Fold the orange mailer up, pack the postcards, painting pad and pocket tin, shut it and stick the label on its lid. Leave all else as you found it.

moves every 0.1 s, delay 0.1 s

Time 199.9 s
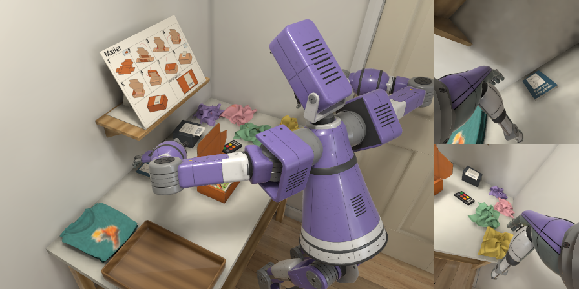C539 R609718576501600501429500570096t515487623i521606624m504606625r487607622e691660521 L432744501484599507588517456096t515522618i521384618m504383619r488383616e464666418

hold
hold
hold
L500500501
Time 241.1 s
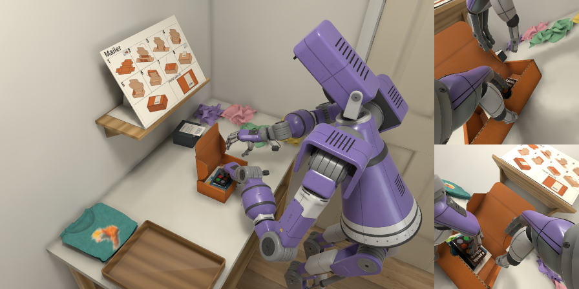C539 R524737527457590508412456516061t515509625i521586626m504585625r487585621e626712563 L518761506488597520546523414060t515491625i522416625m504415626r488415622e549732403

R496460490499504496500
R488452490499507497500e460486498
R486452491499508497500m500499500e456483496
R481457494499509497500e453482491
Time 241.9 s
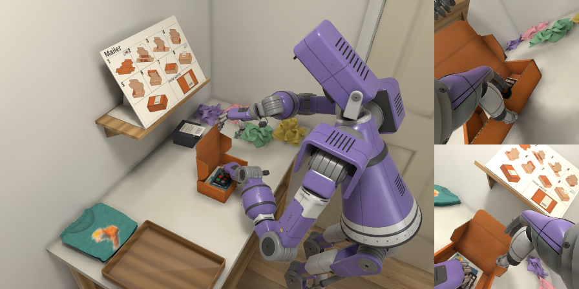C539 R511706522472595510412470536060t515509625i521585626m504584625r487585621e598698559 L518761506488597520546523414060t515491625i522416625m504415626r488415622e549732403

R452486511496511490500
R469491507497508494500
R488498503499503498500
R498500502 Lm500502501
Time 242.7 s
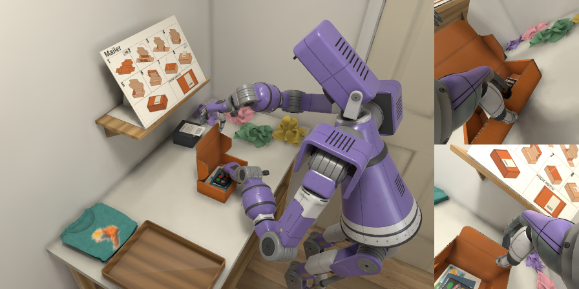C539 R496702525485598508414483548058t515510625i521584626m504582625r487583622e581688549 L517761506489597520546523414060t515491625i522416625m504415625r488415622e549732403

R499518502499501499500t500504500i500495500m500495500r500495500e504506501
R499518501499501499500t500504500i500495500m500495500r500495500e504506501
R500518501t500504500i500495500m500495500r500495500e503507501 Lm500502500
R499518501499500499500t500504500i500495500m500495500r500495500
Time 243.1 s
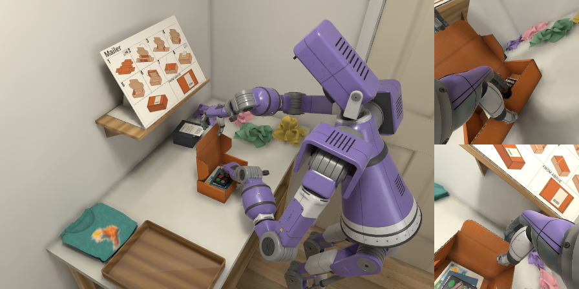C539 R495709526486599508414484549046t515515625i521577626m504576625r487576622e582691549 L517761506489597520546523414060t515491625i522416625m504415625r488415622e549732403

R499510501t500504500i500494500m500495500r500495500 Lm500502501
R499504501t500504500i500494500m500495500r500495500 Li499500500
Rt500505500i500494500m500495500r500495500
Rt500505500i500494500m500495500r500495500
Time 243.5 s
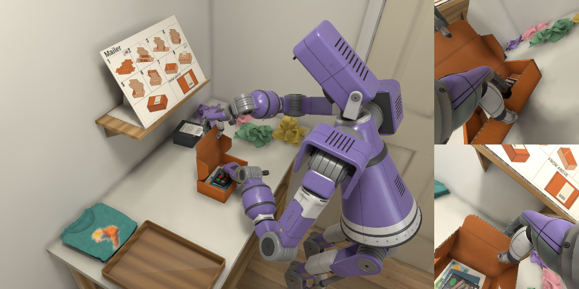C539 R495712526487599507414485549034t515520625i521570626m504569625r487570622e583693549 L518761506489597520546523414060t515491625i521416625m504415625r488415622e549732403

Rt500505500i500494500m500495500r500495500
Rt500505500i500494500m500495500r500495500
Rt500505500i500494500m500495500r500495500 Lm500503502
Rt500506500i500494500m500495500r500495500
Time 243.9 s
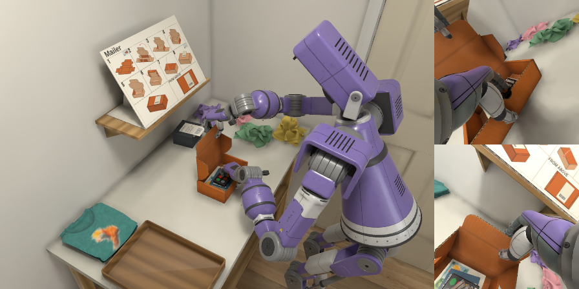C539 R495712526487599507414485549021t515526625i521562626m504563625r487564622e583693549 L518761506489597520546523414061t515491625i521416625m504415625r488415622e549732403

Rt500506500i500494500m500495500r500495500
Rt499506500i500493500m500495500r500495500
Rt499506500i500493500m500495500r500495500
Rt500506500m500495500r500495500
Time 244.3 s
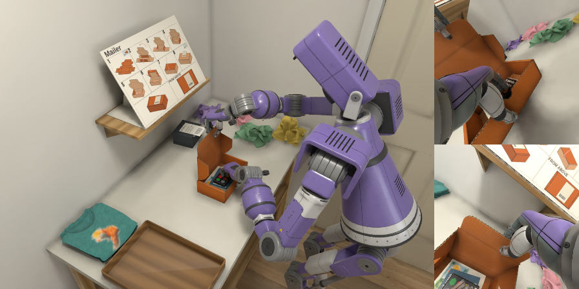C539 R495712526487599507414485549007t515533625i521555626m504557626r487557622e583693549 L517761506489597520546523414060t515491625i521416625m504416625r488415622e549732403

Rt500506500m500495500r500495500
Rt500503500i499497499m500498500r500496500
Rt501513495i499490496m500497498r500494500
Rt503525489i498483493m500494496r501496498
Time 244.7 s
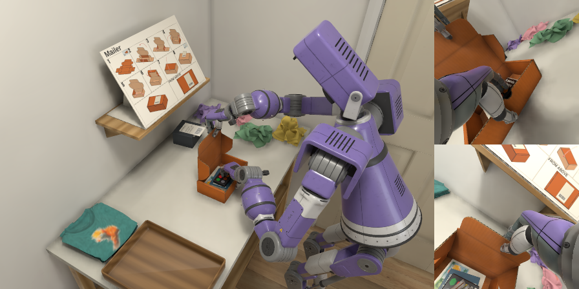C539 R495712526487599507414485549000t515537625i521552626m504552626r487552622e583693549 L518761506489597520546523414060t515491625i521416625m504416625r488415622e549732403

Rt504533483i498479490m501492495r501494497
Rt504532484r501494497
Rt504532484i497479490m501492496r501495498 Lm500502501
hold
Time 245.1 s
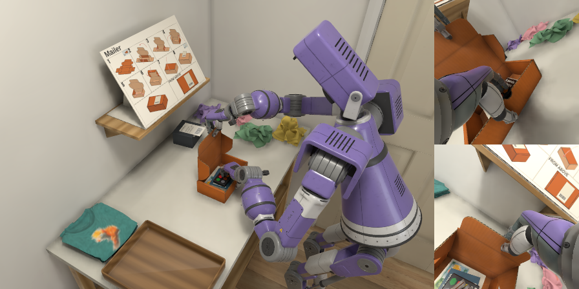C539 R495713526487599507414485549000t515538624i521550626m505551625r487551622e583693549 L518761506489597520546523414060t515491625i521416625m504416625r488415622e549732403

Rr501494497
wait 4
R499500501
Lm500502500
hold
hold
Lm500503501
R506500497502500501500
R516502490503500504500m500493497 Li501500500
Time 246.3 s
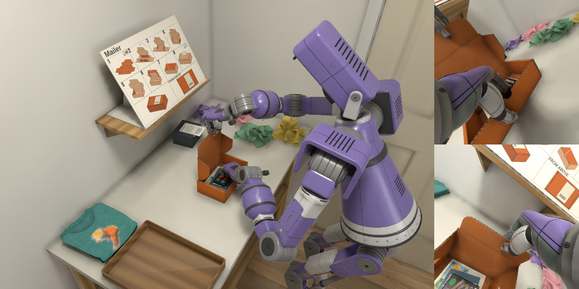C539 R495713526487599507414485549000t515538624i521550626m505551625r487551622e583693549 L517761506489597520546523414060t515491625i521416625m504415625r488415622e549732403

R524504486504500507500 L501504498m500503502
R527506484505500508500 L503500498
R527508484505501508500 L505495496
R525509485505501508500 L506488494499501499500
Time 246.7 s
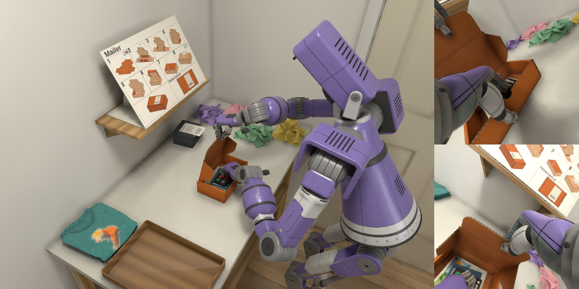C539 R505714521477596514416473548000t515538624i521550626m505551625r487551622e588698551 L518761506489598519546522414060t515491625i521416625m504415626r488415622e549732403

R521510487504500507500e512510503 L507482488500505500500m500501499
R516510490503500505500 L508479480502510500500m500498499
R512509493502500503500 L505481470502514500500
R509508495502500503500 L500486462501516500500
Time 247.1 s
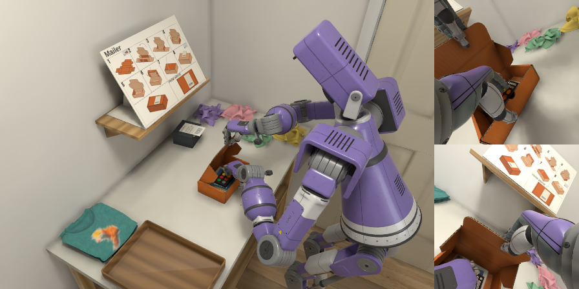C539 R513717516467592519420462546000t515538624i521550626m505550625r487550621e593703552 L521753499491597522537523410060t515491625i522416625m504417626r488415622e546728396

R507508496502500503500 L495489459501517500500
R508510496502500502500 L491490455500518500500
R510513495503500503500 L484491455499516499500
R512516494504501505500 L476491457497513499500
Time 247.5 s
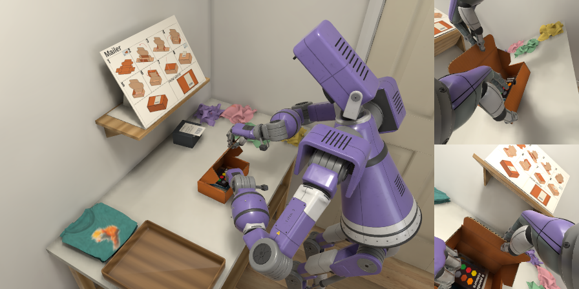C539 R516719514462590522422456544000t515538624i521550626m505550625r487549621e596706552 L519749482496597523514524404060t515491625i522416625m504416626r488415622e536706376

R514519493504501506500 L470491459496510499500
R515522493504500507500 L467491460496509499500
R514522493504500507500i498480491m500495498e513512499 L464492470497508499500
R512520494504500506500e510509498 L463493488497508500500
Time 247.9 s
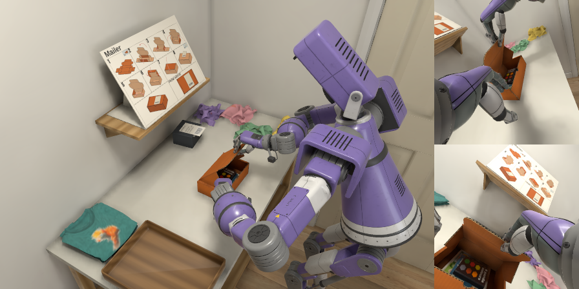C539 R522725510453584527427446542000t515538625i521550625m505550624r487549621e600711552 L507745464500598519500519402060t515491625i522416625m504416626r488415622e529677368

R510519495503500505500e508509497 L460494506497507500500
R508518496503500503500 L458497522497505500500
R507518497503500503500 L454498532497505500500
R506517498502500503500 L454498536497505500500
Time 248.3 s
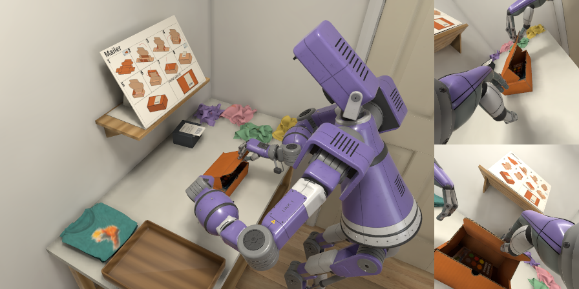C539 R526731508446579531432438539000t515537625i521549625m504550625r487549621e604715551 L490743468501599515491515402060t515491625i522416625m504416626r488415622e526689375

R506518498502500503500 L455498535497504501500
R506517497502501503500 L455498536497504501500
R505514498502501502500 L465498528497503501500
R502509500 L482499515
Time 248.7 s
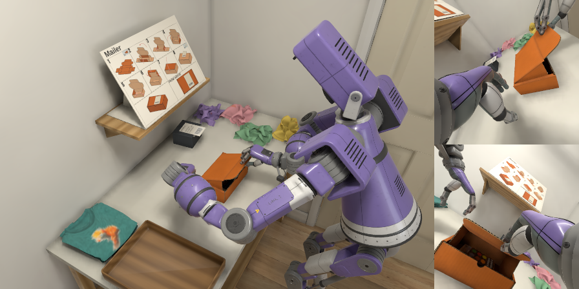C539 R529736506442574533436433537000t515537625i521549625m504550625r487549621e607718549 L472742483503599512484512402060t515491625i522416625m504416626r488415622e516701400

hold
hold
R500503501
hold
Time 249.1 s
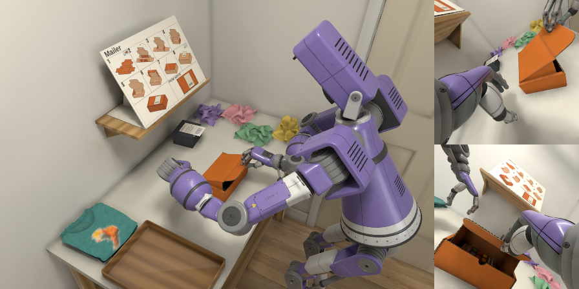C539 R529737506441573534436432536000t515537625i521549625m504550625r487549621e608719549 L469742485502599510483510402060t515491625i522416625m504416626r488415622e514700407

R500503501499500498500t502526489i499486494m500497498r501498499 L501501502500501500500
R501505499499501496500t501509497i500495498m500499499r500499500 L504503515499507501500
R503506498498501495500t500499500i501500500m500501500r500501500 L509505530497513501500
R504507498497501495500t501499500i502500500e498500497 L511507539497516501500
R503506498497502495500t500499500i500501500m500501500r500502499 L511507539497516501500
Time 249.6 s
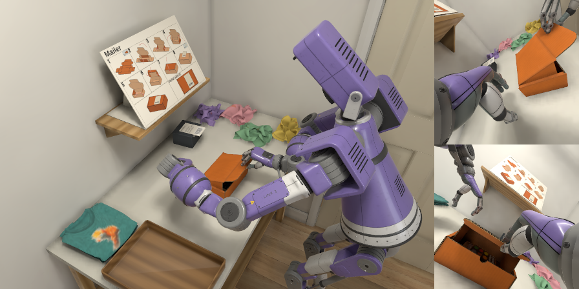C539 R530738506444576534435434538001t515535625i521551626m504551625r487550621e608719548 L471743490502600508474509404060t515491625i522416625m504416626r488415622e512701413

R503505497497502495500t500500499i500501500m500502500r500502500 L511507537497515501500
R504505496496501494500t500497499i500509501m500506500r500507500 L512507535497514501500
R503505497495500492500t500492499i500512499m500510500r500511500 L511506529498509501500
R503505498494500490500t500486499i500517498m500516500r500515500 L511505522
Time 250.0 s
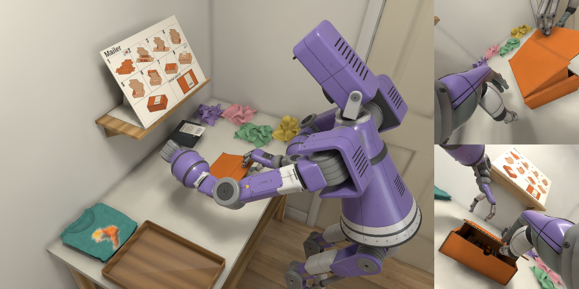C539 R532741505450581531431441542010t515532625i521557627m504556625r487554621e607720547 L476746506502600504453504412060t515491625i522416625m504416626r488415622e511699432

R502505498494500490500t500485500i500519497m500521499r500517501 L510505517
R502505498494500489500i500513499m500518498r500511501 L511505517
R502505499494500489500t500497500i500505500m500515497r500509500 L511506518
R502505499493500489500i500500501m500503500r500506500e496498500 L510506518
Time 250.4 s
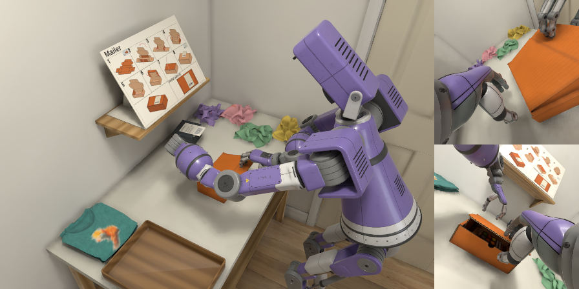C539 R533743503462590524423455546047t515516624i521577624m504579624r487573622e607720546 L480748514502600503451503413060t515491625i522416625m504416626r488415622e512700439

R501505498493500488500m500496502r500505500e494497499 L510506514e502501506
R499503497492501488500m500493502r500502500 L509507510
R497502495492501487500r500499500 L507508507
R496502494492500486500r500499500 L507510505
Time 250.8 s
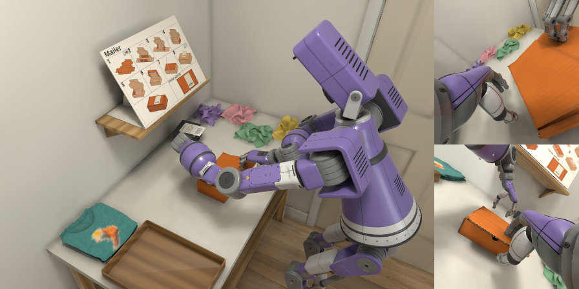C539 R534745502478597514418474551048t515516624i521578625m504580625r487579622e605720546 L484751520502600503451503413060t515491625i522416625m504416626r488415622e513700442

R496502495491500486500m500498500 L507510505
R497503494491500486500m500498500 L508510504
R499507494492500487500 L508511503
R501510494494500490500m500498500e496500496 L507512501
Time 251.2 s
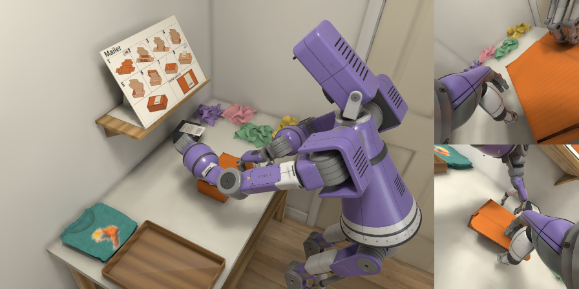C539 R534746499498600502415498553046t515516624i521577625m504578625r487578622e601720542 L487755523502600503451503413060t515491625i522416625m504416626r488415622e515703444

R502508497 L504509500
R501503499499500498500
L500500500
Rm500501500
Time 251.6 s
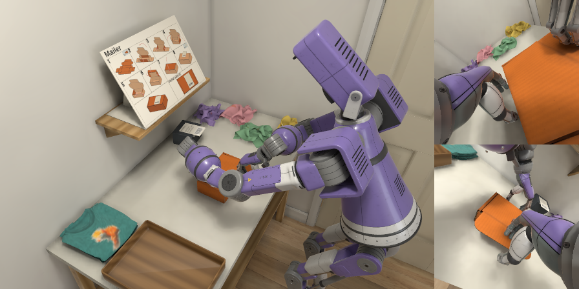C539 R534749498508600496415508552046t515516624i521578625m504576625r487578622e600720541 L489758523502600503451503413060t515491625i522416625m504416626r488415622e516704443

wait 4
Ri501499500
hold
hold
R501501499500500501500t500505500i500495500m500495500r500495500 L501500499
R501502499501500502500 L502501499
R501502499501500502500i499495500m500495500r500495500 L502501499
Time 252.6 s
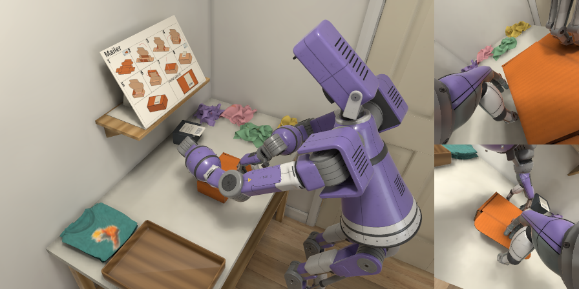C539 R534749498507600496415508552044t515518624i522576625m504576625r487577622e600720541 L489758523502600503451503413060t515491625i522416625m504416626r488415622e516705443

R500501499501500502500t500503500i500495500m500495500r500495500 L502501499
R500501499502500502500t500503500i500495500m500495500r500495500 L502501498
R500502500502500503500t500503500i500495500m500495500r500495500 L502502498
R501502500t500504500i500495500m500495500r500495500 L502502499
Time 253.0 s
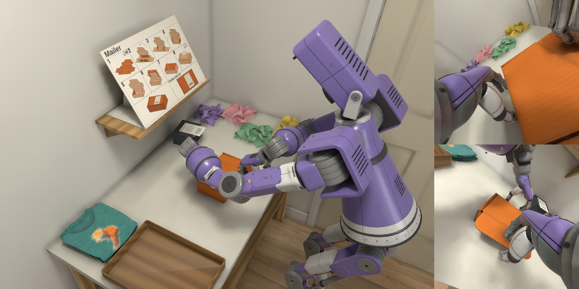C539 R534749497504600498415504553032t515522624i521570625m504569625r487570622e601720541 L490759522502600503451503413060t515491625i521416625m504416626r488415622e516705442

R501502500501500502500t500504500i500495500m500495500r500495500 L502502499
R501503499503500504500t500504500i500495500m500495500r500495500 L502501499i499500500
R501504499504500506500t500504500i500495500m500495500r500495500
R501505499505500508500t500504500i500495500m500495500r500495500
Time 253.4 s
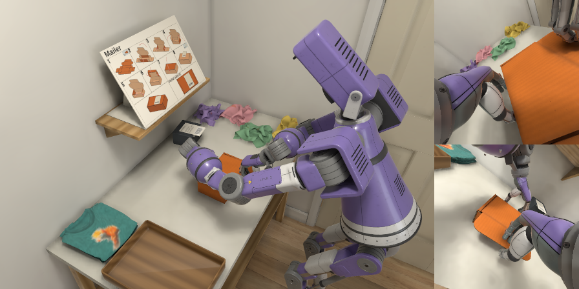C539 R535750497500600501415499553022t515527624i521564625m504562625r487563622e602721541 L491759522502600503451503413060t515491625i521416625m504416626r488415622e516706441

R501506500505500509500t500504500i500494500m500495500r500495500
R501506500506500510500t500504500i500495500m500497500 Li501500501
R501506499506500510500t500504500
R501507499506500510500t500504500e505502501 Li501501500
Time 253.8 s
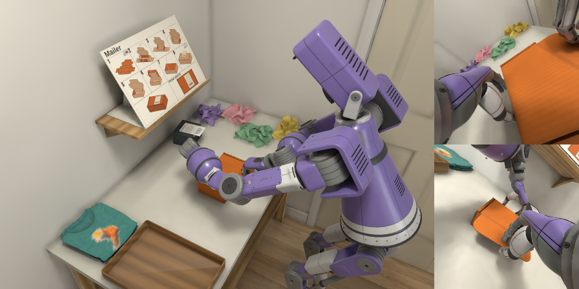C539 R534752497487599509416484552011t515532624i521558626m504557625r487557622e605723541 L491759522502600503451503413060t515491625i520415625m504416626r488415622e516706441

R500509500507500511500e505502501
R500512500508500512500t500505498i500496498m500498499e506504499
R500515500509500514500t501511497i499494498m500497499 Li501501500
R500517500509500515500t501511496i499494498
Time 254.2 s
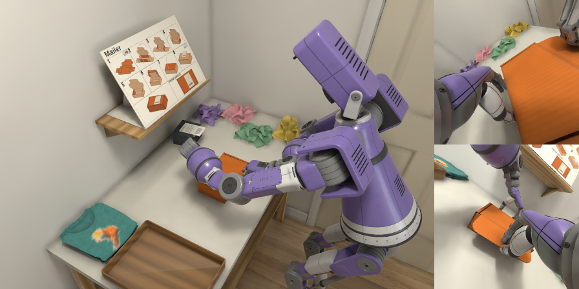C539 R534755498471594519420465549004t515536624i521555625m504555625r487557622e607724541 L491759522502600503451503413060t515491625i521416625m504416626r488415622e516706441

R501518500509500515500t501510496i500493498m500497499r500493500
R501517500507500511500t501506498i500496499
R503515499504500505500t500495502i500505501m500504501r500501500 Li500499500
R503513499502500502500i500506502
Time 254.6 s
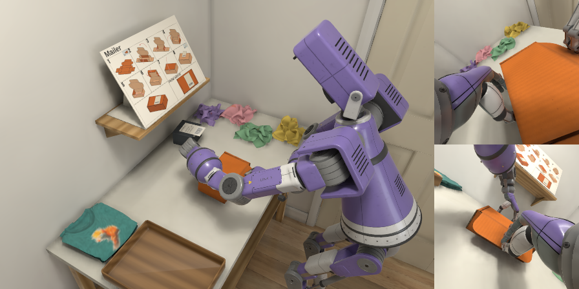C539 R534760498453583529429444544000t515542622i521552624m504552623r487552622e611727539 L491759522502600503451503413060t515491625i522417626m504416626r488415622e516706441

R502511499i500506502r500505500e500501498
R501507500t500499501m500501501
hold
hold
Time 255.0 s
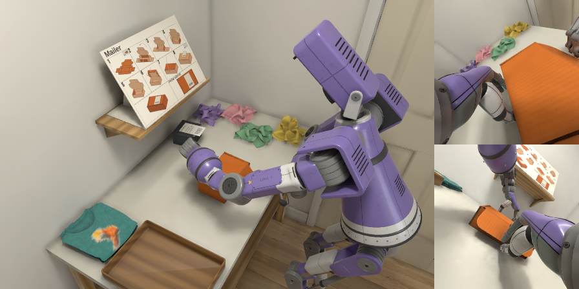C539 R535763497450581530431442543005t515537624i521558626m504557625r487557622e611728538 L491759522502600503451503413060t515491625i521416625m504416626r488415622e516706441

R500500500500500500500
hold
Ri501500500
hold
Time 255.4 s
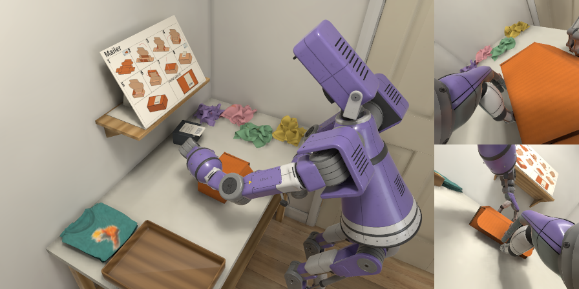C539 R535763496450581530431442542005t515538624i521557626m504557626r487557622e612728538 L491759522502600503451503413060t515491625i521416625m504416626r488415622e516706441

hold
R497504502
R496507502499501498500
R497510502 Li499500500
R497512502i500500499
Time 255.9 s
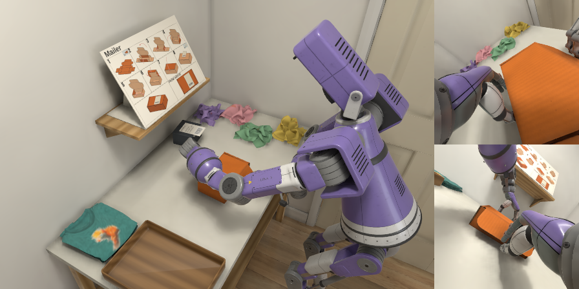C539 R535764497451582530431442543004t515537624i521557626m504557626r487557622e612728538 L491759522502600503451503413060t515491625i521416625m504416626r488415622e516706441

R497508503
R498504502 Li501500500
Rm500503501
Ri499500501m500504502
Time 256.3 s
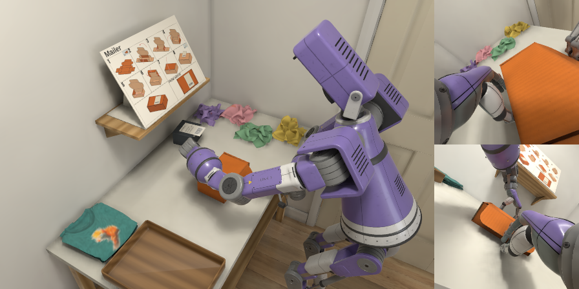C539 R535767497451582530430443543003t515537624i522557625m504554624r487557622e612729537 L491759522502600503451503413060t515491625i520416625m504416626r488415622e516706441

R498500502
R496496503m500505502
R493491505i500499500
R491488507m499506503 Li501500500
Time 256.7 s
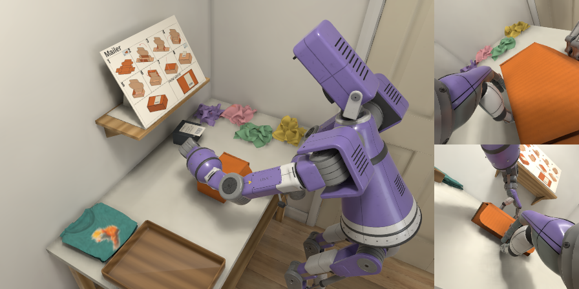C539 R534766497452582530430443543002t515537624i520555625m504553624r487557622e612728537 L491759522502600503451503413060t515491624i520416625m504416626r488415622e516706441

R490487507m499507503
R490487507i501503501m499508504e492493506 Li502500500
R490487507m499509504
R490487507 Lt502500500
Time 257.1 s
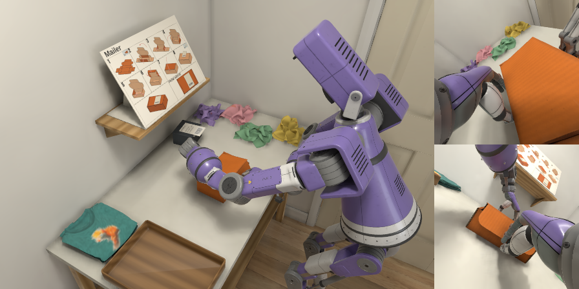C539 R531761499452582530430443543002t515537624i521555625m504555625r487557622e610727539 L491759522502600503451503413060t514491624i520416625m504416626r488415622e516706441

R491488506i500502500 Li503501500
R493492505m500508502
R496496503i500499500
Ri500499500
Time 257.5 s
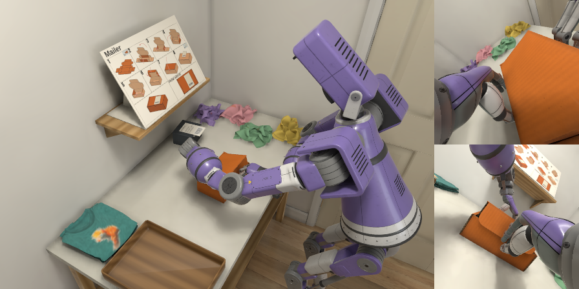C539 R528757501452582530430443543005t515537624i521557625m504557626r487557622e608725540 L491759522502600503451503413060t515491624i521416625m504416626r488415622e516706441

hold
R498499502 Lt501501500i501500500
R497496502m500505502
R496492503
R494490504
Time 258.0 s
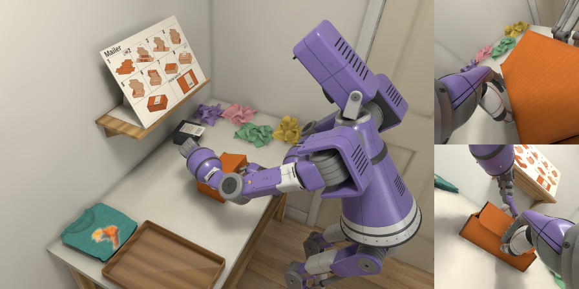C539 R528757501452582530430443543004t515537624i521556625m504557626r487557622e608725540 L491759522502600503451503413060t515491624i521416625m504416626r488415622e516706441

R494491505
R495495503
Rm500504501
Lt501500500
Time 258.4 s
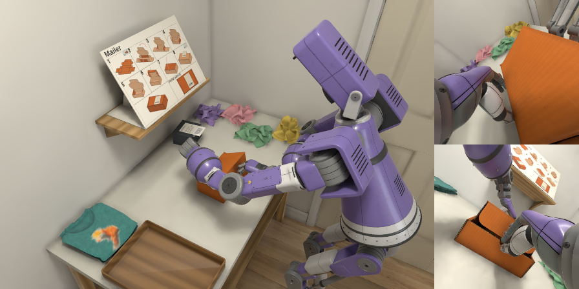C539 R527753502451582530430443543004t515537624i521556625m504557626r487557622e607724541 L491759522502600503451503413060t515491624i521416625m504416626r488415622e516706441

hold
R499500502500500499500m499504501
R499500502498500496500 Li501499500
R498501502496500493500m499503502e496495504
R498502502495500492500m500503502
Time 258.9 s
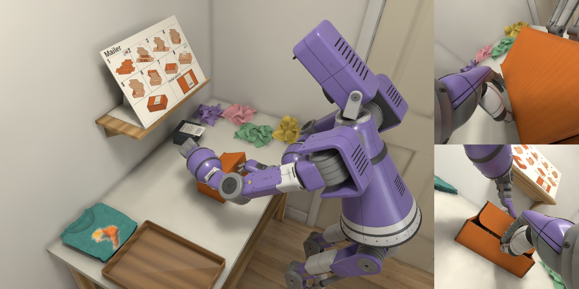C539 R527753502453583529429445544004t515537624i521556625m504557625r487557622e607724541 L491759522502600503451503413060t515491624i521416625m504416626r488415622e516706441

R499502502495500491500 L501500499
R500502501495500492500
R500501500495500493500
R500502500496500493500
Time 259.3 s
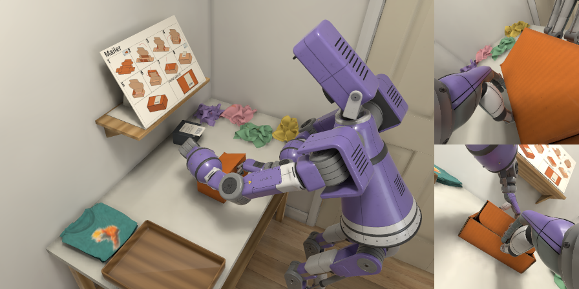C539 R527754502463590523423456547004t515537624i521556625m504556626r487557622e606722542 L491759522502600503451503413060t515491624i521415625m504416626r488415622e516706441

R499502500497500494500m500503501
R499502501498500496500 Li501500500
Rm500503500
Li501500500
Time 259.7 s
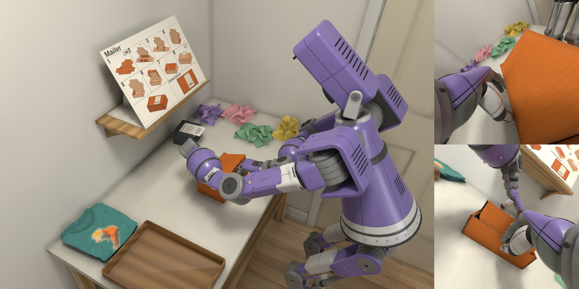C539 R528755501469593519421463549004t515537624i521556625m504557626r487557622e606722542 L491760522502600503451503413060t515491624i521415625m504416626r488415622e516706441

hold
R499501501
R501502500
R504503498
R508501496
